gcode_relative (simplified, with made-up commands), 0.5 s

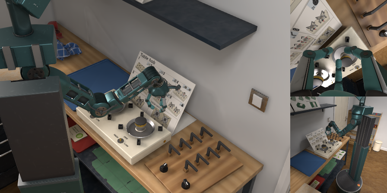R 207 -514 185, -1 -1 -100, -75 66 0, 36, tips 0 -27 152, 23 13 152, -23 13 152. Base. Camera -1112 -224 1343, 77 -13 -63, -17 -99 0

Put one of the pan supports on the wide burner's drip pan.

G91 G1 X-89.2 Y-12.3 Z3.5 A0.3 B9.3 C29.6 S36.8
